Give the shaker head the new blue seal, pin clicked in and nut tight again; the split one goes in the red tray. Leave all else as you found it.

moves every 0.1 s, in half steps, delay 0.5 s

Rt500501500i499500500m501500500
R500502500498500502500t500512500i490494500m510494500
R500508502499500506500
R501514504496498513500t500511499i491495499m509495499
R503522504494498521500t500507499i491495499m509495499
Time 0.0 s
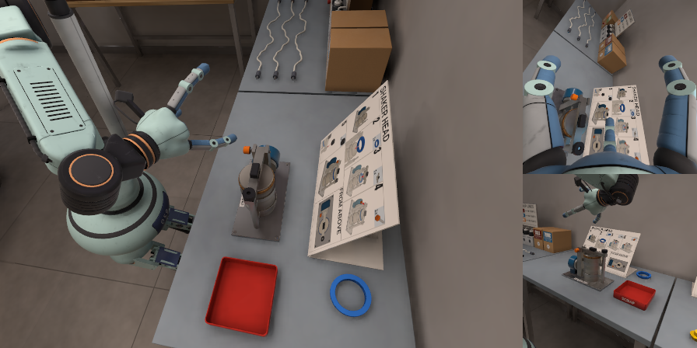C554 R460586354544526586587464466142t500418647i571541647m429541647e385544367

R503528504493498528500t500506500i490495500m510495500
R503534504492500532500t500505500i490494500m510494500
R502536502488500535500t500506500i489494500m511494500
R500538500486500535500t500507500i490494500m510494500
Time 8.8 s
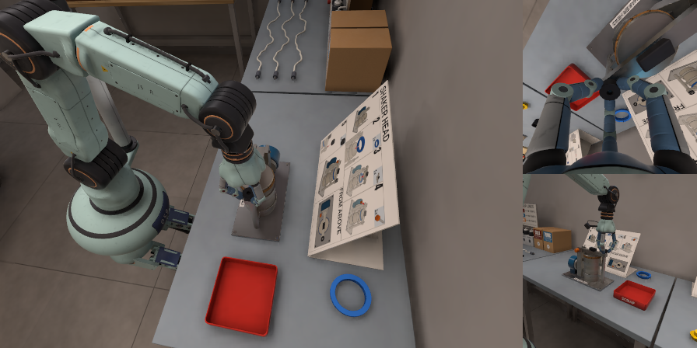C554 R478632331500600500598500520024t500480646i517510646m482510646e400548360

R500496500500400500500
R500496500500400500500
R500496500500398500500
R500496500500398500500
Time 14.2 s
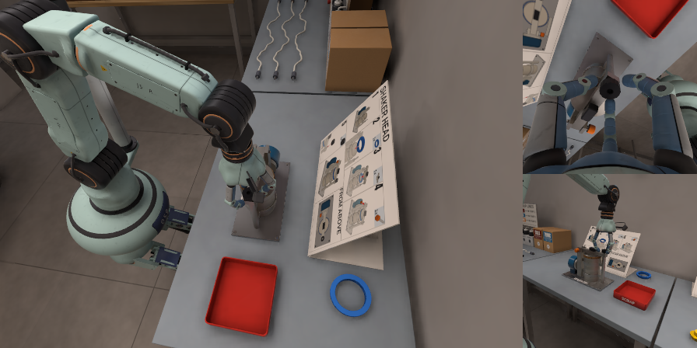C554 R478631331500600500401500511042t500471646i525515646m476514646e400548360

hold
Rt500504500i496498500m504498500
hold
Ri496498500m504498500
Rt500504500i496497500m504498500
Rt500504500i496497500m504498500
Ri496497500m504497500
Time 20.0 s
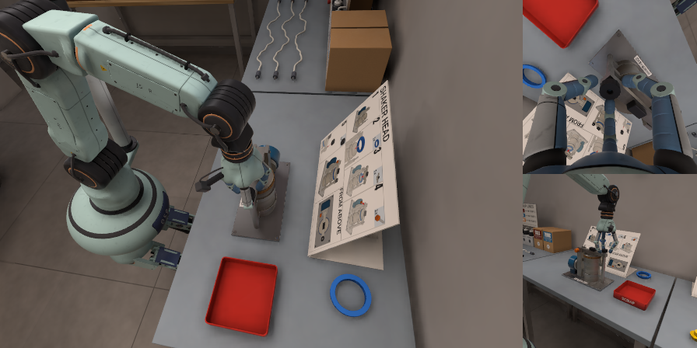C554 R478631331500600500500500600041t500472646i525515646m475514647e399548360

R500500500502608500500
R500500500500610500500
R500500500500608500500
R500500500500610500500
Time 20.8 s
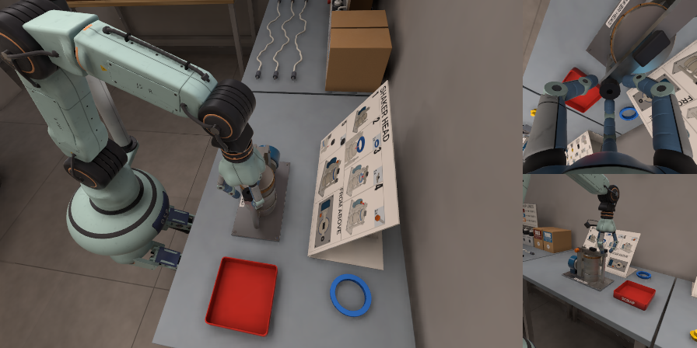C554 R478631331500600500598500482042t500472647i525515646m475514647e400548360

R500500500500608498500
R500500500500608498500
R500500500500608500500
R500500500500610500500
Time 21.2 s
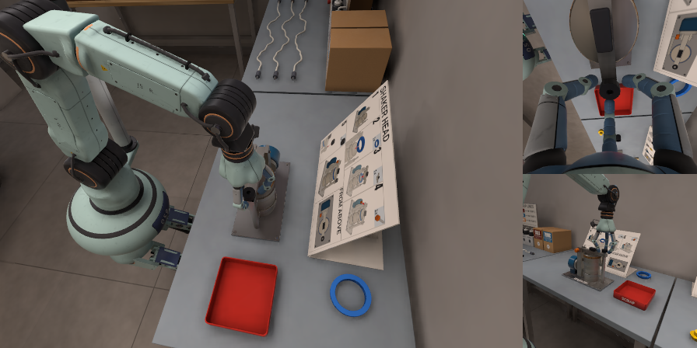C554 R478631331500600500562500421042t500472647i525515646m475514647e400548360

R500500500500608500500
R498500500500608500500
R500500500500608500500
R500500500500608500500
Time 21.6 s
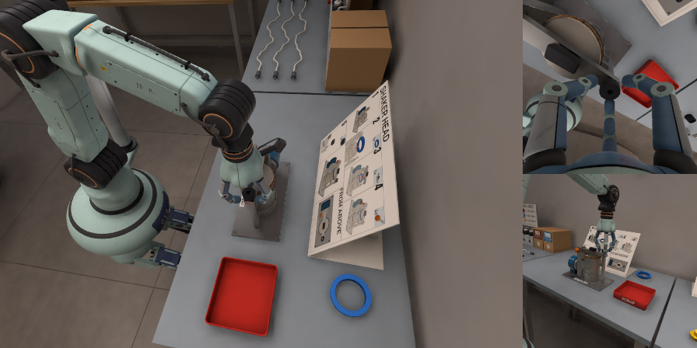C554 R478631331500600500474500403042t500472647i525515646m475514647e400548360

R500500500500604500500
R500500500500562500500
R500500500500522500500
hold
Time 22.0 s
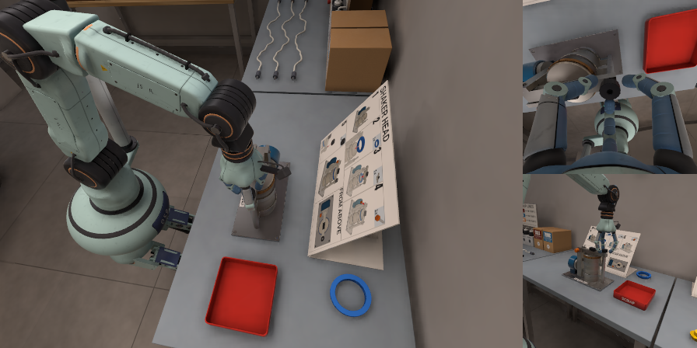C554 R478631331500600500412500453042t500472647i525515646m475514647e400548360

R500500500500500500500
hold
Rt500505500i496498500m505498500
hold
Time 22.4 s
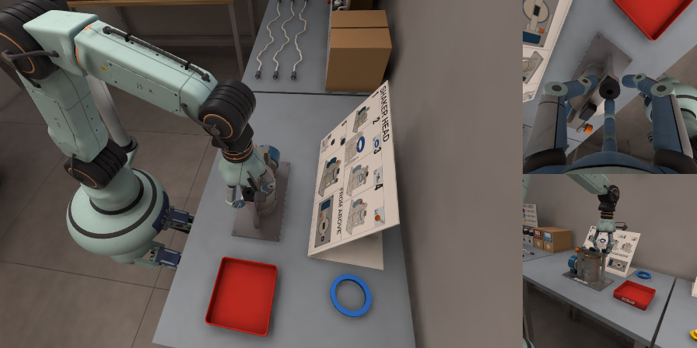C554 R478631331500600500400500510042t500472647i525515646m475514647e400548360

Rt500505500i497498500m505498500
Rt500505500i496497500m505497500
Rt500505500m505497500
Rt500501500i496498501m505497500
Ri499499500m501499499
Rt500514494i485491492m516490491
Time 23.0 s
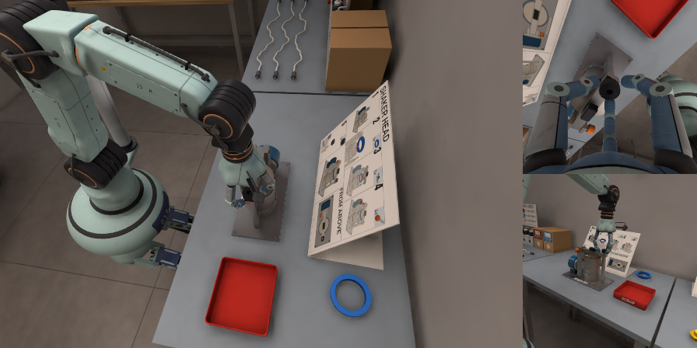C554 R478631331500600500401500511034t500476647i522513646m478513647e400548360

Rt500527486i471483480m530482479
Rt500534478i463479468m539478466
R500500500500492500500t500528484i469482477m533480475
R500498500500454500500t500523487i473484482m529483480
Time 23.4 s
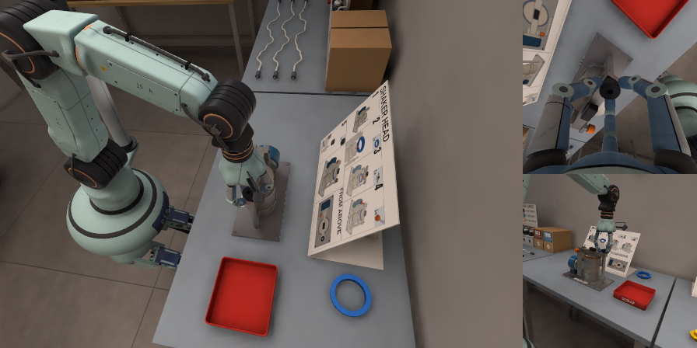C554 R478631331500600500401500511028t500477647i519511647m481511647e400548360

R498498500500414500500
R498498500500394500500t500525486i472483480m531482478
R500498500500390500500t500528483i469481476m534480474
R500498500500390500500t500531481i466480472m536479470
R500498500500390500500t500532480i464479470m538478468
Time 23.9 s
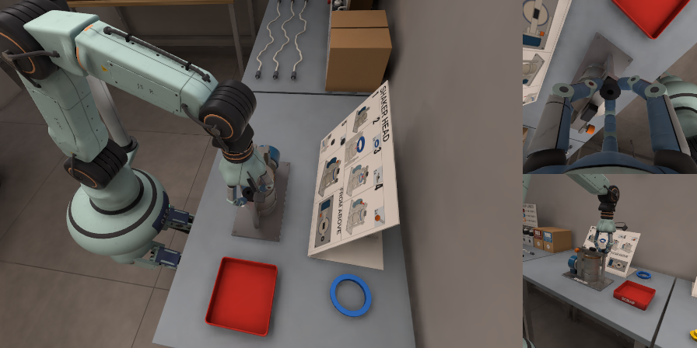C554 R478632331500600500400500504024t500480646i517511646m483510646e400548360

R500498500500392500500
R500498500500392500500
R500498500500390498500
R500498500500390500500
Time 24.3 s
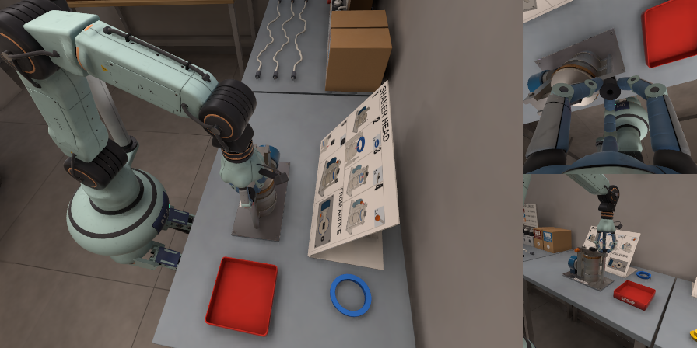C554 R478631331500600500420500441024t500480646i518510646m483510646e400548360

R500498500500390500500
R500498500500392500500
R500498500500390500500
R500498500500390500500
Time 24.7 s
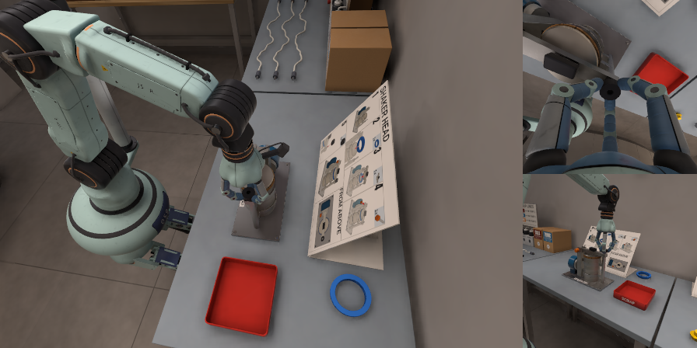C554 R478631331500600500500500400024t500481646i517511645m483510646e399548360

R500498500500390500500
R500498500500390500500
R500498500500392500500
R500498500500392500500
